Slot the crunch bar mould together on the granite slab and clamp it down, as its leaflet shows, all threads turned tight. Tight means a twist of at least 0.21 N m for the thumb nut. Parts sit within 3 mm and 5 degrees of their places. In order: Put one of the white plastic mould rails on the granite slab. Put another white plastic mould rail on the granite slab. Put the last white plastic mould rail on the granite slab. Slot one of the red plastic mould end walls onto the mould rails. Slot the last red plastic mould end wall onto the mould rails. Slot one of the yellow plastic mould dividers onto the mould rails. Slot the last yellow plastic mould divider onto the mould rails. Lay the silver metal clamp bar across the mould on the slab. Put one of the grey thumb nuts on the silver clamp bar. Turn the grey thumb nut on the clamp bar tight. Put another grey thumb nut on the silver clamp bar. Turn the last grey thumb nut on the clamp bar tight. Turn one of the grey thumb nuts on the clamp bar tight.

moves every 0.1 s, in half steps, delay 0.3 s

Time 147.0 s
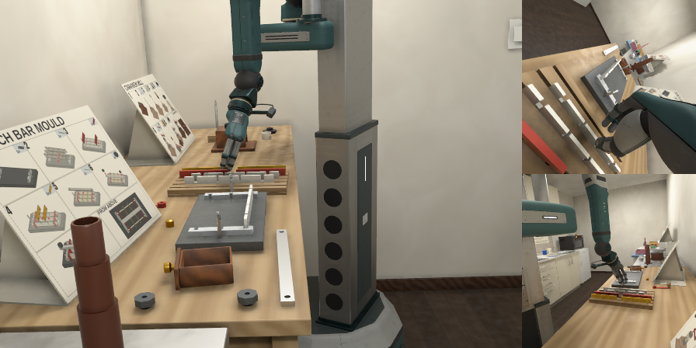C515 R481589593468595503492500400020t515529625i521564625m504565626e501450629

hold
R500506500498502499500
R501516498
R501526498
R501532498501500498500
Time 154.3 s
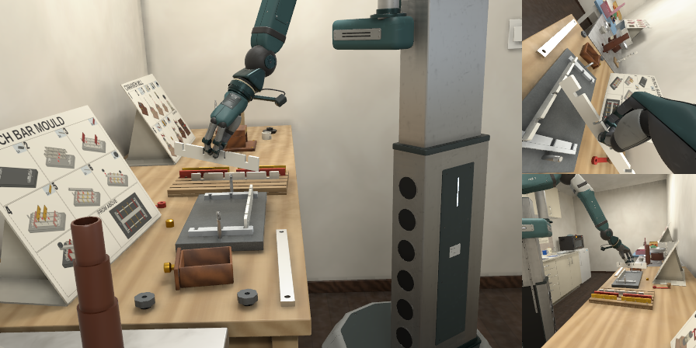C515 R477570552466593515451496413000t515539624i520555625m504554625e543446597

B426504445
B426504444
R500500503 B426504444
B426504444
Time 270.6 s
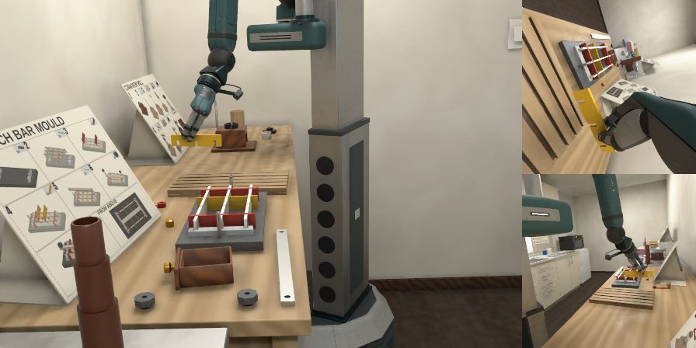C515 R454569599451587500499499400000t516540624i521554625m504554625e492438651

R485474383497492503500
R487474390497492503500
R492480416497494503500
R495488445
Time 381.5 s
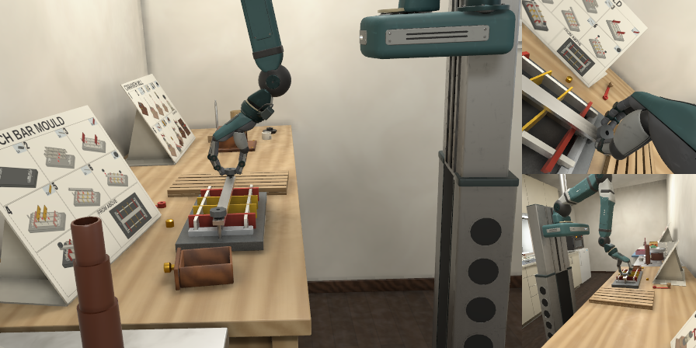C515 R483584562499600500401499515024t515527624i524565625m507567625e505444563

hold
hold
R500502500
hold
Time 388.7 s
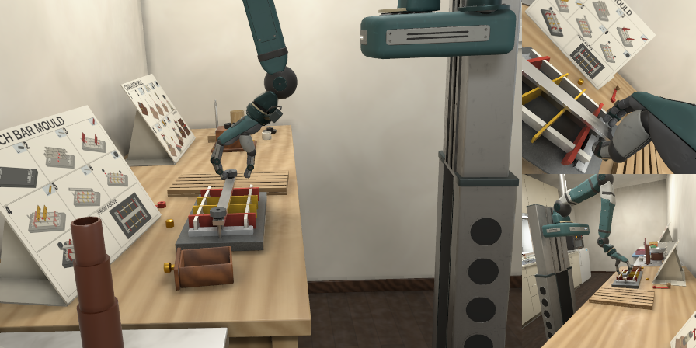C515 R487585556500600500400500509039t517521624i524574625m507575625e504445559

R509500532500510500500m499495499
R513502530501508498500m500495499
R519502527501508498500i499496500m500499500
R523500523500508500500i499494500m500501500
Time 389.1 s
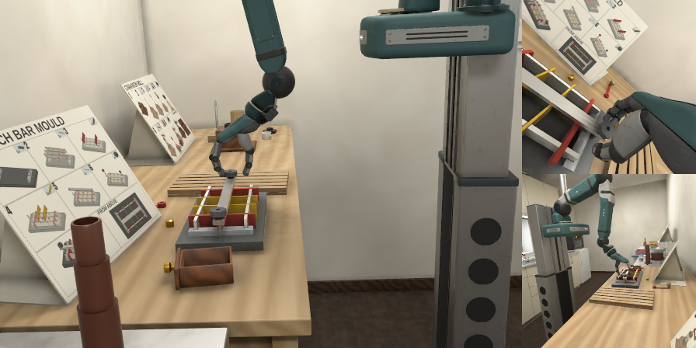C515 R486585563499600500401499516042t515519624i524576625m506577626e505445564

R516500512i499493499
Ri500493499
R502500501
hold
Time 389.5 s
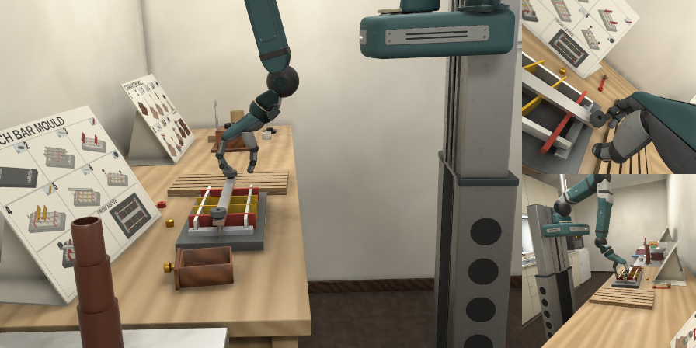C515 R489585568499600500402499522041t515519624i524578626m506573625e505445568

hold
Ri500496500
hold
hold
R459502501498498499500
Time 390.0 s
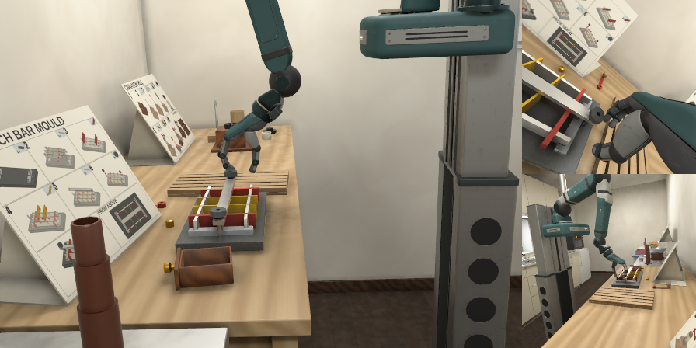C515 R490585569500600500403500522040t515519624i524574625m506574625e506445569

R425502501500496497500
R448500489501494498500i500501500
R492498479500494500500i500503500
R508498473499494502500
R506500468500492500500i500502500
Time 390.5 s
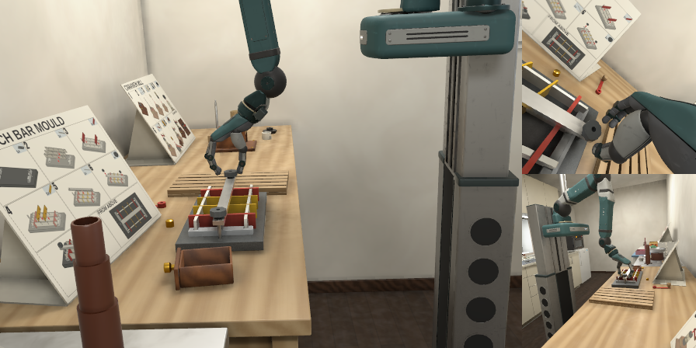C515 R480585569501600500402501520038t515519624i524571625m506574625e506445568

R496500468500492500500t505502500
R488500471500492500500
R481500476499494502500t506504500
R486498477499494502500t504505500
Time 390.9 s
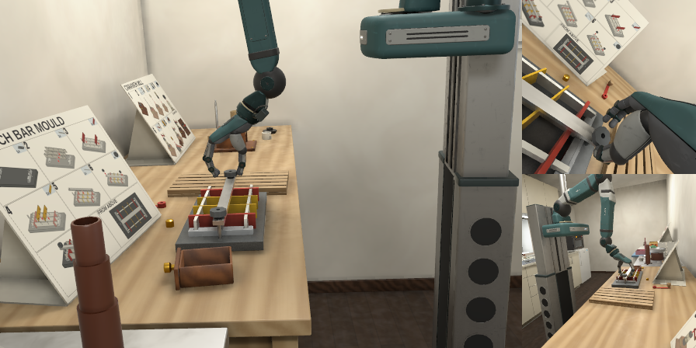C515 R481585563501600500401501515042t512517624i524574625m506574625e505444564

R528500477500494500500t502505500
R567500479500496500500t499502500
R549500495500500500500t498499500
R509500514500504500500
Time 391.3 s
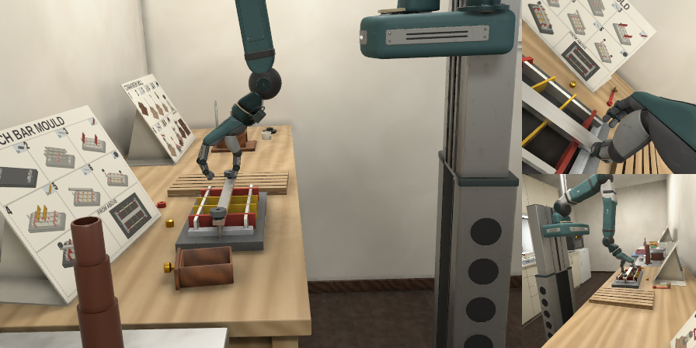C515 R479585558501600500400501510039t518520624i524574625m506574625e504444559

R492502525500508500500
R495500530500508500500t499499500
R502500534500508500500m499496500
R507500535500510500500
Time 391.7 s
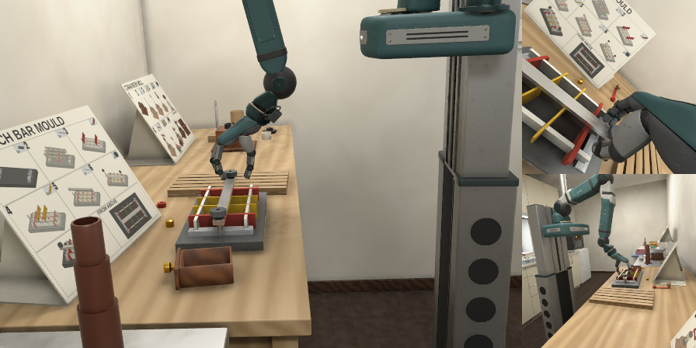C515 R486585557500600500401500510040t516520624i524574625m507577625e504445559

R510502530498510499500m499494499
R515502529498508499500m500495499
R520500528500508500500i499495499m500498499
R516500524500506500500i498493499m500501500
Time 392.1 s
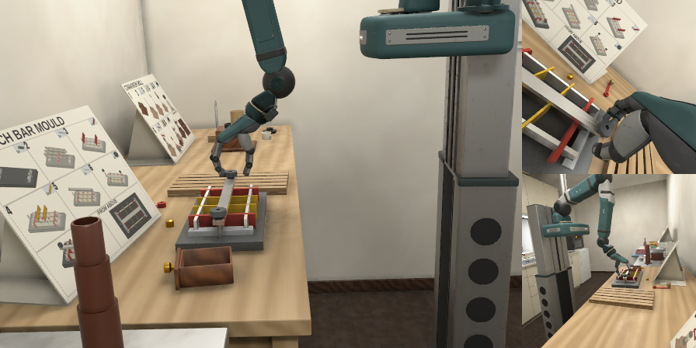C515 R486585563500600500401500517042t515519624i525578626m506576626e505445564

R474502517i498491499
R434502509501498498500i499492499
R450500493500494500500i500498500
R492498479500494500500i501502500
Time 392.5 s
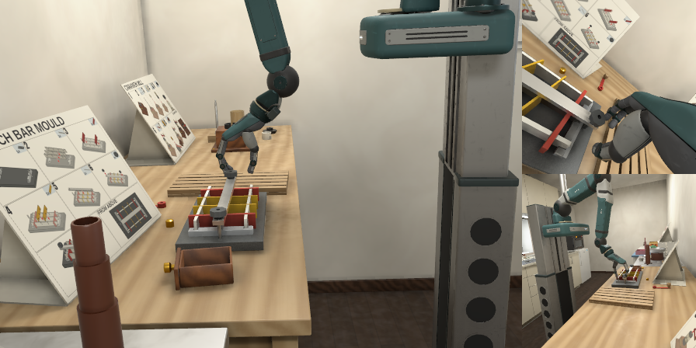C515 R488585568500600500402500522041t515519624i524578625m506573625e505445568

R508498473500494500500i501503501
R505500470500492500500
R496500468500492500500t505502500
R488500471500492500500
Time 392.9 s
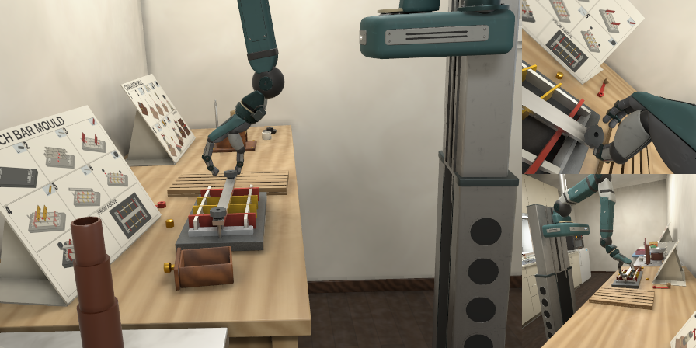C515 R480585567500600500402500518039t512519624i523572625m506574625e505445566

R481500476500494500500t505504500
R486500477499494502500t504505500
R527500476t502505500
R568500477500496500500t500502500
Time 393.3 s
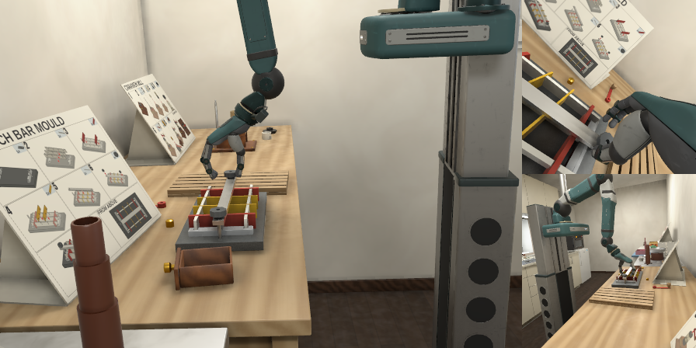C515 R480586560501600500401501512043t515516624i524574626m506574625e504445561

R549500495500500500500t498500500
R508500515500504500500t498499500
R492502525500508500500
R495500530498508499500t499499500
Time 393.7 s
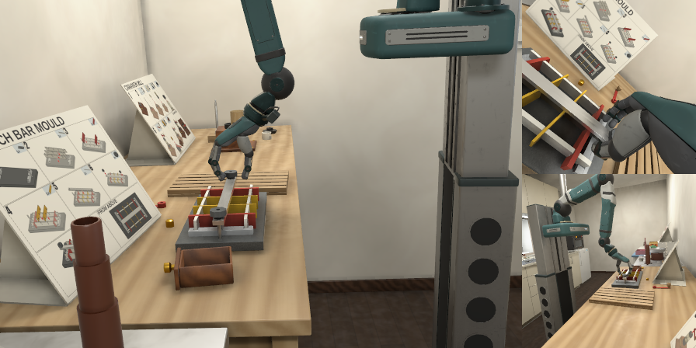C515 R487585555500600500400500508038t517521624i524574626m506574625e504445558

R502500534498508499500
R507500535500510500500
R509500532500508500500m499494499
R515502529501508498500m500494499
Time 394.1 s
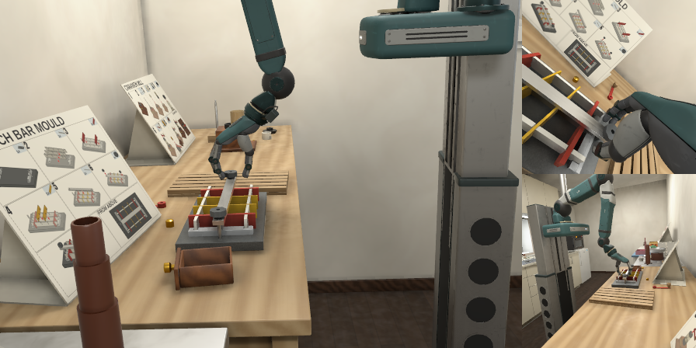C515 R486585560500600500401500513041t516520624i524574626m507578626e504445561

R519500527500508500500i498495499m500498500
R516500524500508500500i498492499m500501500
R474502517i498491499
R435502507500498497500i499492499
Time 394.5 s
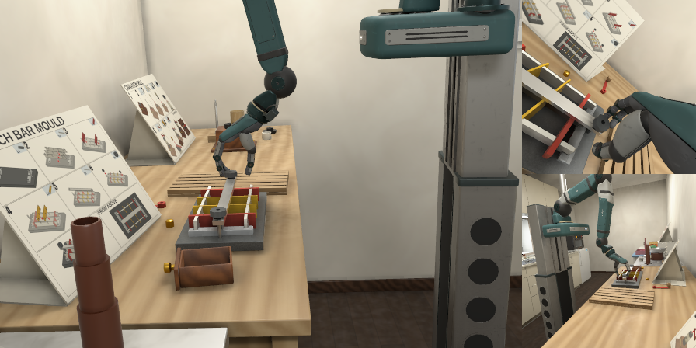C515 R487585565500600500402500519042t515520624i525580626m506573625e505445566

R451500492501494498500i500498500
R490498481500494500500i501502500
R507498474500494500500
R505500470500492500500t504500500
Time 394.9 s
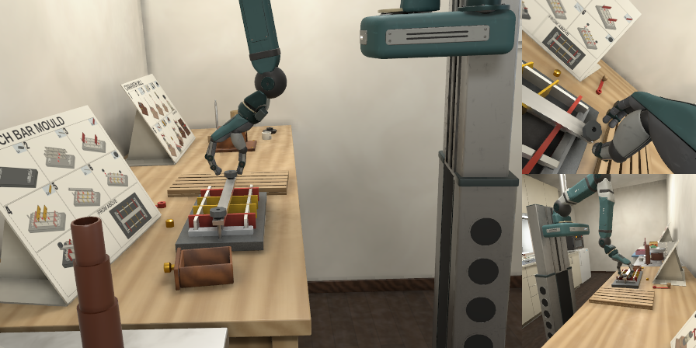C515 R482586569501600500402501521038t515520624i523572625m506574625e505445568

R496500468500492500500t505501500
R488500471499492502500t506503500
R481500476499494502500
R479500479500494500500t504505500
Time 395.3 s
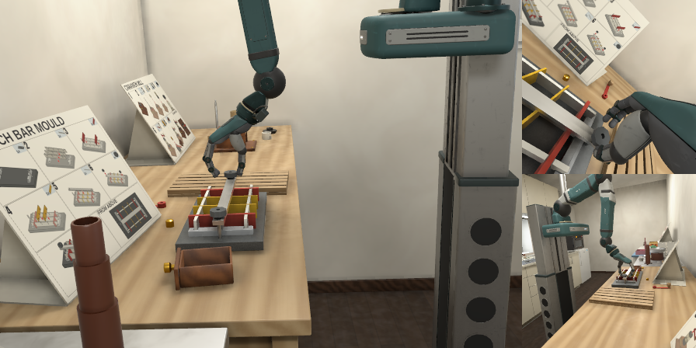C515 R481586563501600500401501515042t512517624i524574625m506574625e505445564

R488500487500496500500t502504500
Rt500502500
Rt498500500
R500500500t497499500
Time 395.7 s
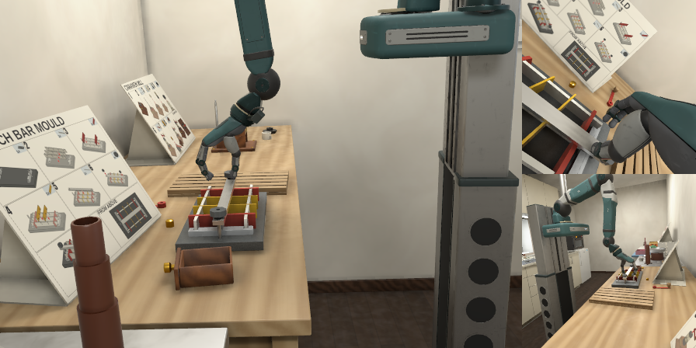C515 R478586558501600500401501510040t517519624i524574625m506574625e504445559

hold
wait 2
R542500489500498500500
R575502481500496503500
R549500495500500503500
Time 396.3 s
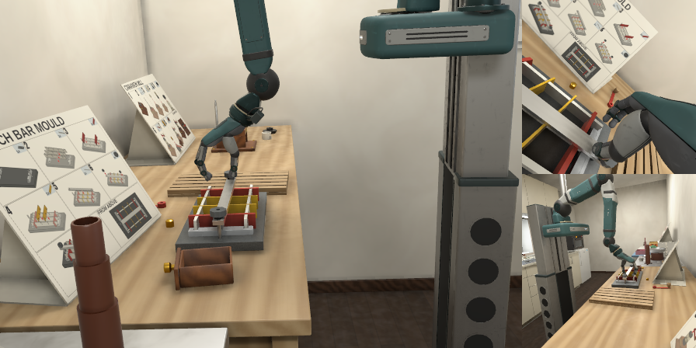C515 R477586558501600500400501510039t515520624i524574625m506574625e504445559

R508500515500506500500
R490502526498508499500
R492500530500508500500
R501500533500508500500
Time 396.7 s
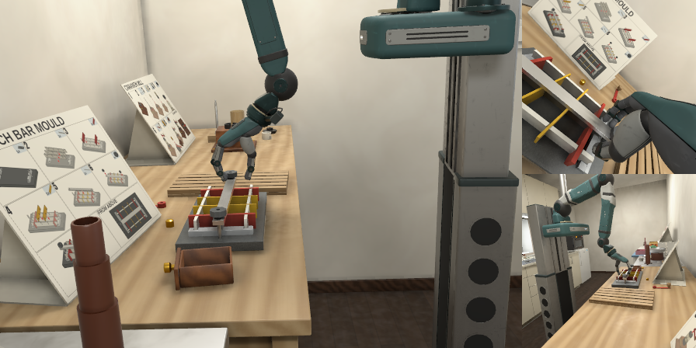C515 R487586556499600500400499509039t515520624i524574625m506574625e504446558

R506500532500508500500m499496500
R510500530501508498500
R515500529501508498500i499499500m500495499
R519500527500508500500i498496500
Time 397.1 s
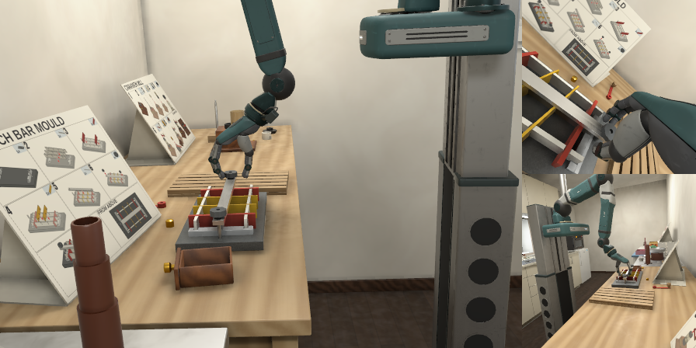C515 R485586561499600500401499514041t515520624i524574625m507578626e504446562

R516500524500508500500i498493500m500501500
R473502516i498491500
R432502507498498499500i499492500
R450500493501494498500i500498500
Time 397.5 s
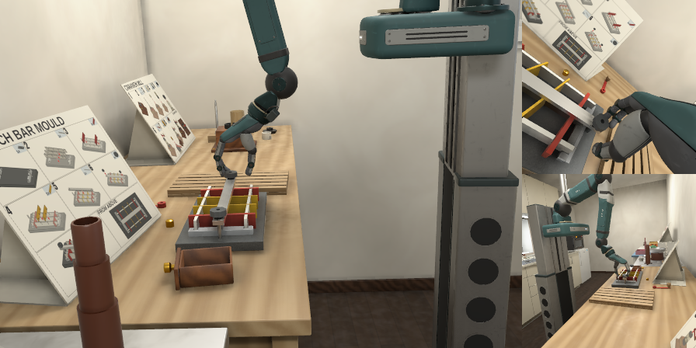C515 R488586567499600500402499520042t515520624i525580626m506573625e505446567

R490498481500494500500i501502500
R508498473500494500500t502501500
R505500470500492500500t505501500
R495500469500492500500t506502500
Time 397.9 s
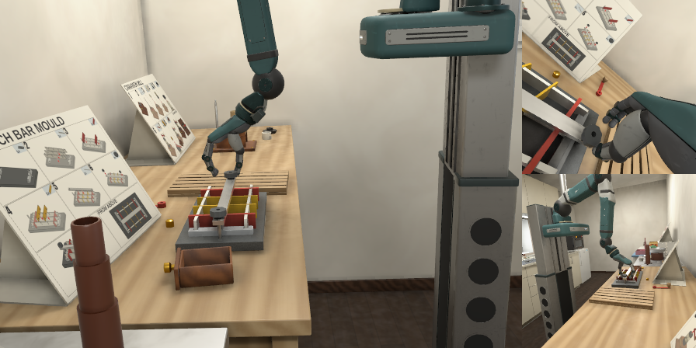C515 R480586568500600500402500519040t513518624i523572626m506574625e505445567

R488500471499494502500t507504500
R483498474499494502500t506506500
R486498477500494500500
R528500477500494500500t502505500
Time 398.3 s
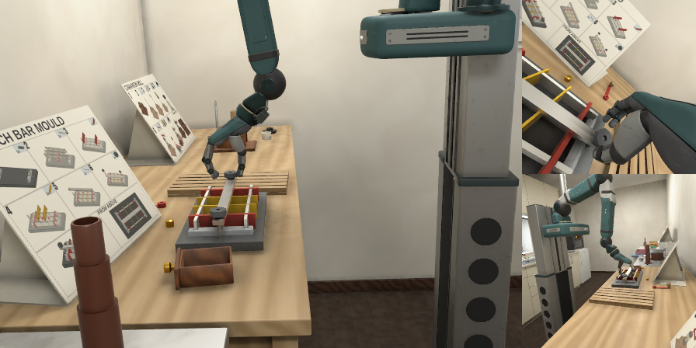C515 R480586562500600500401500514044t512515624i524574626m506574625e504445562

R567502479500496500500t498500500
R549500495500500500500
R508500515500504500500t497498500
R492502525500508500500
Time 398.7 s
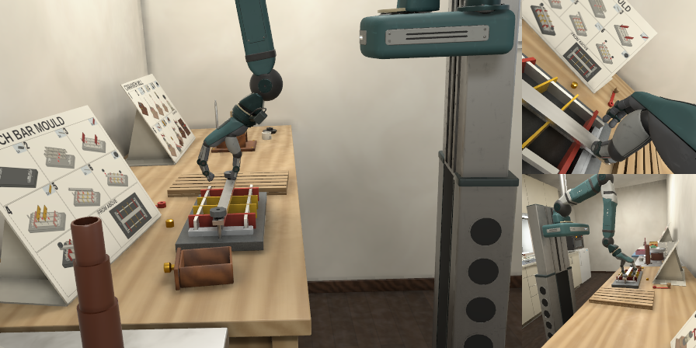C515 R481586557500600500400500509038t518521625i524574626m506574625e504445558

R495500530500508500500
R502500531500508500500
R506500532500510500500m499496499
R510500530500510500500m499495499
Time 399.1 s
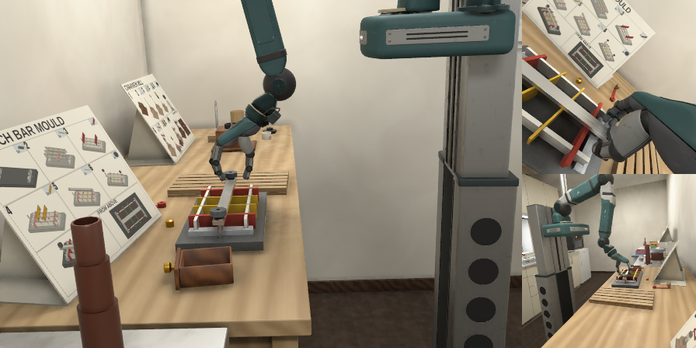C515 R486586558499600500401499511040t516520625i524574626m507576626e504446560

R513500530501508498500m500495499
R519500527500508497500
R516500524498508499500i498493499m501500500
R474502517500502500500i498491499m500501500
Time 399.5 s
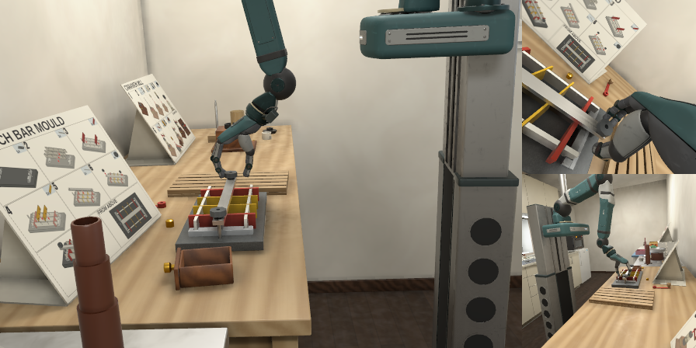C515 R486586564499600500402499517042t515520625i525578626m506575625e504446565

R434502509i499492499
R451500492500496500500i500498500
R492498479500494500500i500502500m500501500
R508498473500492500500
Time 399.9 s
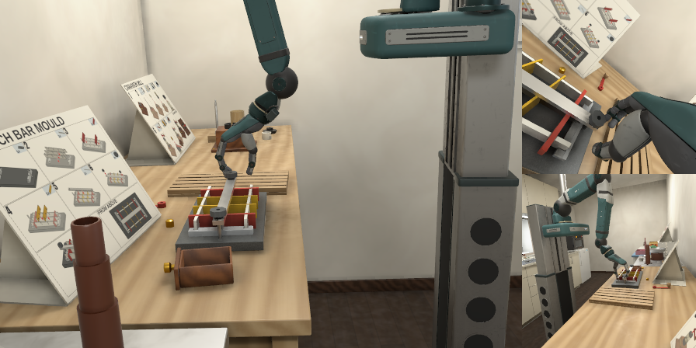C515 R486586568500600500402500521039t515520625i523574625m507573625e505446568

R505500470500492500500t506501500
R496500468500492500500t508501500
R488500471500492500500t508503500
R481498476500494500500t506505499
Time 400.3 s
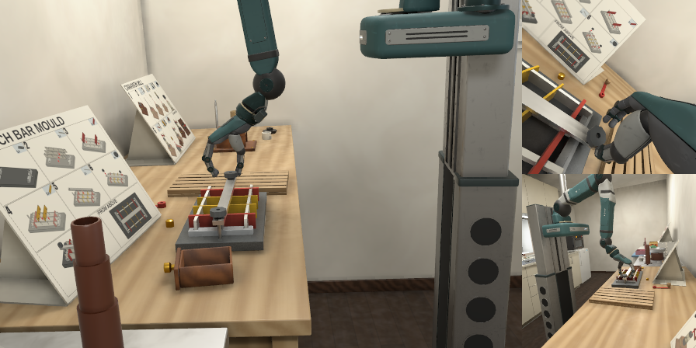C515 R481586565500600500401500517040t509518624i523574625m506574625e505445565

R487500478499494502500t503506499
R530500475500494500500
R568500477500496500500t498500500
R548500497500500500500t497498500
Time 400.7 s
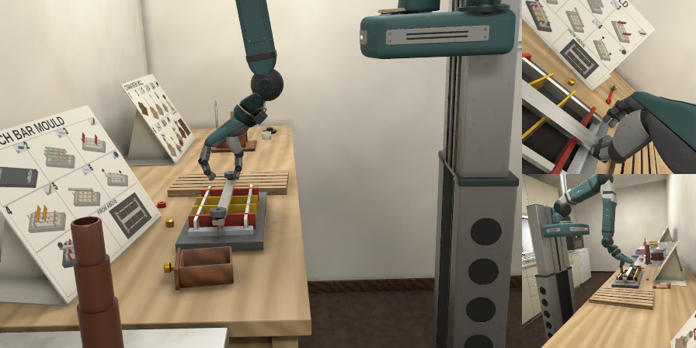C515 R478586559500600500401500511041t518518624i523574625m506575625e504445560

R508502515500506500500
R492502525500508500500
R493500529500508500500
R499500534500508500500
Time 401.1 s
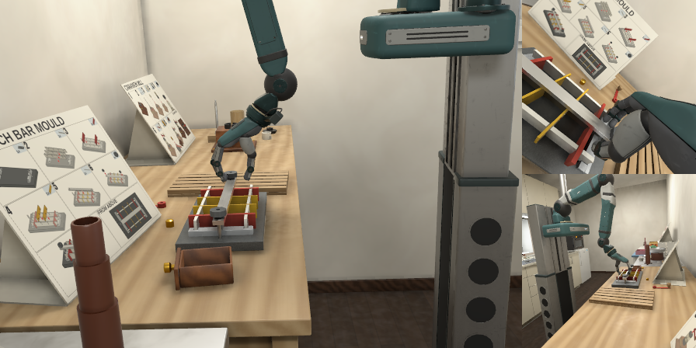C515 R487586556500600500400500509039t517520624i523574625m506575625e504446558

R505500537500510500500t499500501m498497500
R511500533500510500500m498495500
R515500529500508500500i500498500
R520500526500508497500m500499500
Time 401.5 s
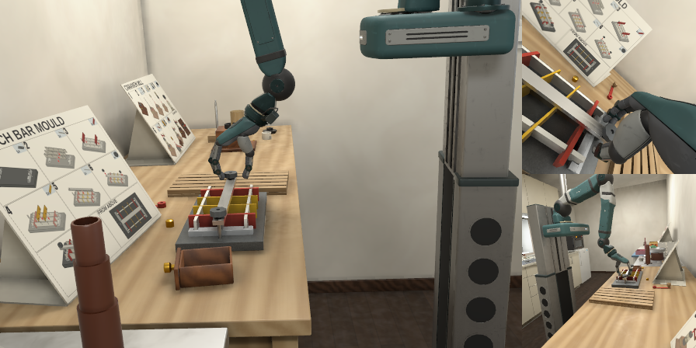C515 R485586560499600500401499513042t516519624i523574625m507578625e504446562

R521500524500508497500i499493500
R517500515i499491500m501501500
Ri499491499
Ri500492499
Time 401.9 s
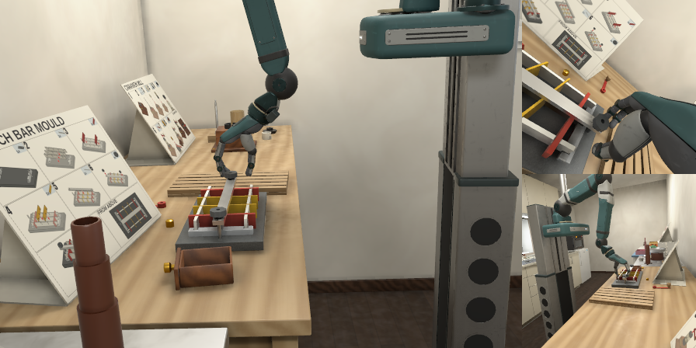C515 R488586566500600500402500520043t515519625i525581626m505573626e505446567

R503500500500500500500i500493499
hold
Ri500494499
hold
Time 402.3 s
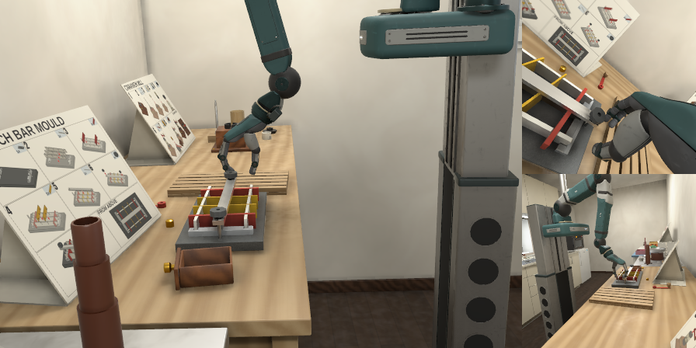C515 R490586568500600500402500522041t515519625i523576626m506574626e505446569

hold
R459500501500498500500
R425500501500494500500i500496499
R450500491500494500500i500501500
R493500478500494500500i500504501
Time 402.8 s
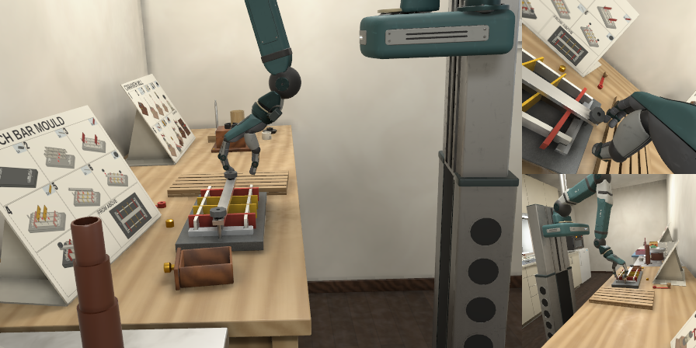C515 R490586569500600500403500522040t515519625i524573625m506574626e505446569

R508498473500492500500i500505501
R505500470500492500500t504501500
R496500468500492500500
R488500471500492500500t505503500
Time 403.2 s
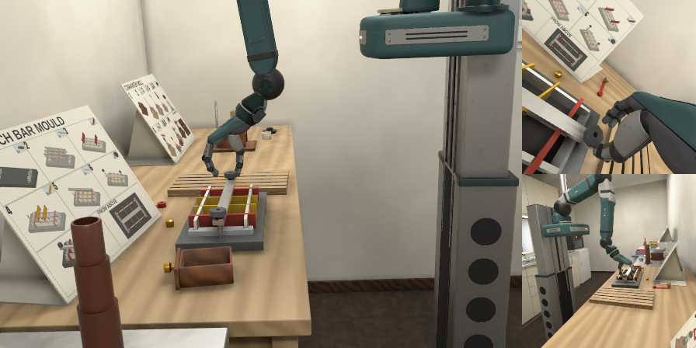C515 R480586567500600500402500518039t512519625i523571625m506574626e505445566

R481500476499494502500t504504499
R486500477499494502500t503505499
R530500475500494500500t501504499
R568500477500496500500t499501500
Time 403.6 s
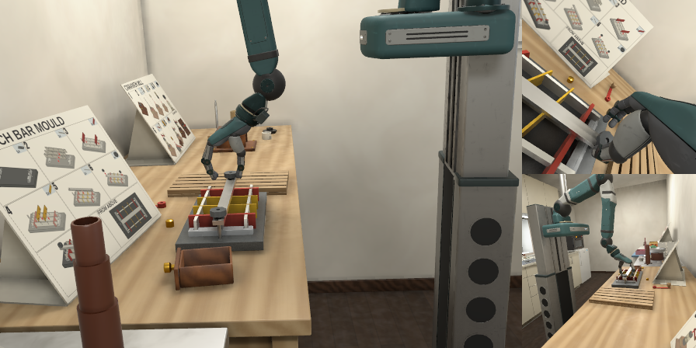C515 R480586560500600500401500512043t515516625i524574626m506574626e504445561

R548500497500500500500t498499501
R508500515500504500500
R492502525500508500500t499499500
R494500532500508500500
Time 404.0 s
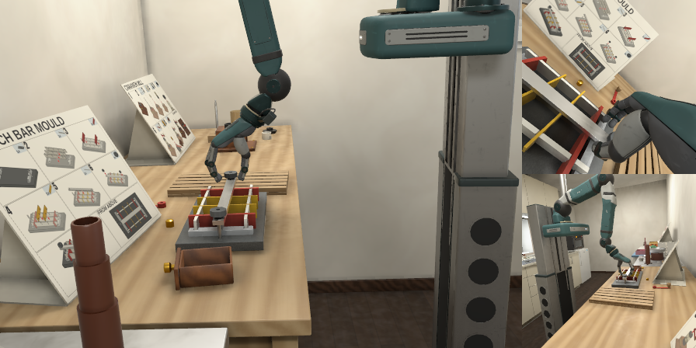C515 R485586555500600500400500508039t517521624i524574626m506574626e504446558

R501500533500510500500m498497499
R507500535498510499500m498495499
R510500530501510498500m498494498
R512500529500508500500m499494498
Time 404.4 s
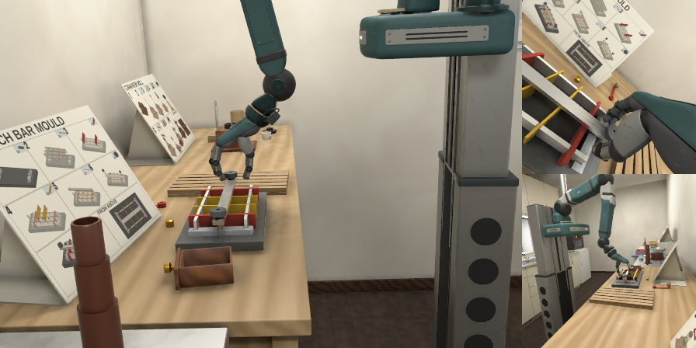C515 R486586559500600500401500512042t516519624i524574626m508578626e504446561

R505500528500508500500i499495499m500497499
R496500523i499493499m501501501
R485500492501496498500i499493499
R479500463500488500500i500498500
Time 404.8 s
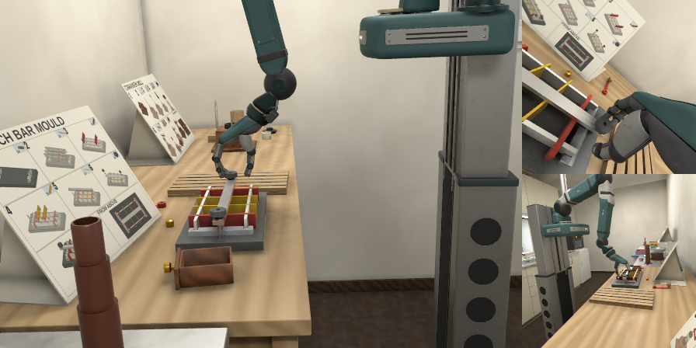C515 R487586565499600500402499518042t516519624i525580626m505573624e505446566

R485500468
Ri500501500
hold
Ri500501500
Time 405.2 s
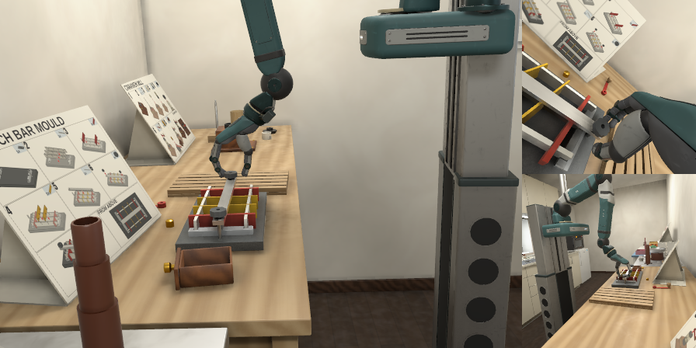C515 R484586564500600500401500516039t516519624i523573625m506574625e504446564

hold
hold
hold
hold
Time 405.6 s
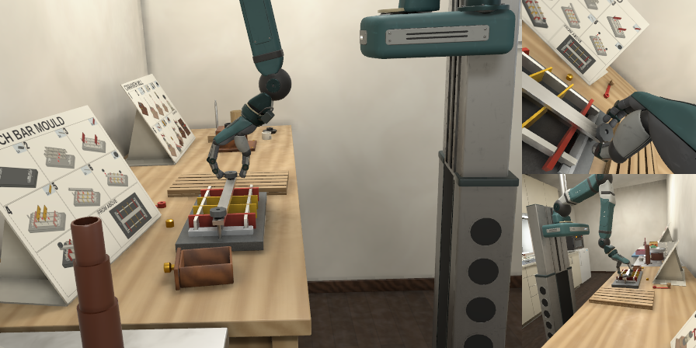C515 R484586563500600500401500515039t516519624i524574625m506574625e504446563

R500500500506492500500t500502500i500499500m500499500
R500500497511482499500t500507499i500497500m500496499
R500500494520472499500t500503500i500499500m500498500
R500500494524464500500t500508499i500496500m500496499
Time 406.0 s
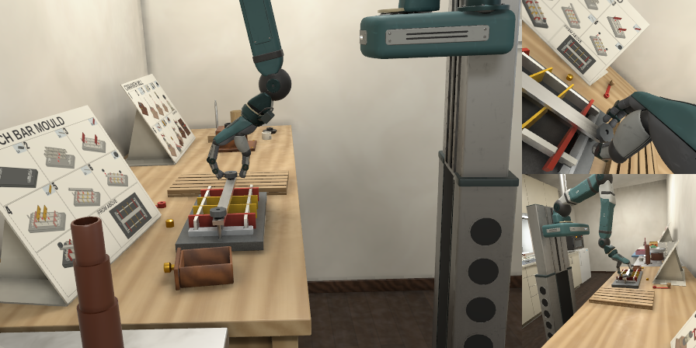C515 R484586562500600500401500515040t516519624i524574625m506574625e504446563

R500500494521468500500t499498500i500500501m500501500
R501500496516478500500i500500501
Rt499496501i500501500
hold
